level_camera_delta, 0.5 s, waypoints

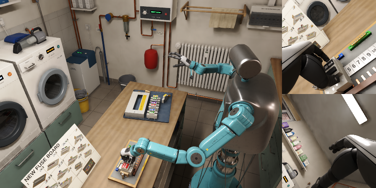R 215 720 1426, -86 22 46, -35 -91 -21, 96, tips 15 -12 123, 21 106 124, 4 106 125. L -111 1074 800, 0 100 1, 94 0 -35, 21, tips 15 -21 124, 16 -74 125, 5 -40 64. Base. Camera 2014, -2 58 81, 100 3 0

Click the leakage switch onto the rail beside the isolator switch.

R500500500t500500500i500500500m500500500 L500513500500500500485t505459483i505542482m500500500
